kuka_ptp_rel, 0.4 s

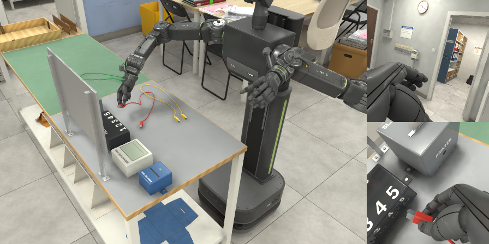R joints 73 63 -83 97 68 -55 132, 595 -281 87, 40 68 -62, 30 -73 -62, 10, tips 15 39 103, 18 61 106, 4 63 106, -8 32 49, -18 31 46. L joints -13 86 40 138 39 -67 120, 487 339 398, 81 -35 -46, -52 -79 -32, 81, tips 13 10 103, 18 -89 104, 3 -89 105, -11 -90 102, -24 -88 86. Torso joints 675. Base. Camera 1154 871 912, -50 -63 -60, -79 62 1

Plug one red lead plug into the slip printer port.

R: PTP_REL {A1 -5.68, A2 2.39, A3 2.31, A4 -2.49, A5 13.05, A6 7.50, A7 -0.74}
R: GRIP(0.0)
L: PTP_REL {A1 -0.03, A2 0.04, A3 -0.04, A4 -0.06, A5 -0.03, A6 0.06, A7 0.03}
